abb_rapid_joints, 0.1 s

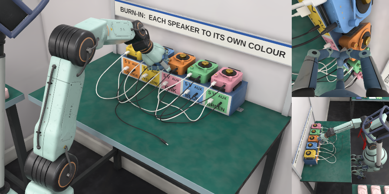R joints -9 3 94 -32 36 83, 614 17 124, 61 -19 -77, 40 -76 51, 0, tips 0 -9 133, 4 3 131, -9 4 132. Torso joints 11. Base. Camera -481 -704 828, 67 50 -54, 60 -80 1
MoveAbsJ [-9.4,2.7,94.2,-32.1,36.5,83.5], vmax, fine, tool0;
g_MoveTo 0.1;
Set_thumb [0.0,-9.2,132.6];
Set_index [4.2,2.8,130.6];
Set_middle [-8.9,4.4,132.5];
Set_torso [11.4];
Set_base [0.0,0.0,0.0];

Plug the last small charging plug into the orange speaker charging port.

MoveAbsJ [-9.3,2.2,95.0,-32.5,36.0,83.8], vmax, fine, tool0;
g_MoveTo 0.0;
Set_thumb [0.0,0.8,126.1];
Set_index [-3.8,-2.7,123.5];
Set_middle [3.1,-2.1,123.5];
Set_base [0.2,0.0,0.0];
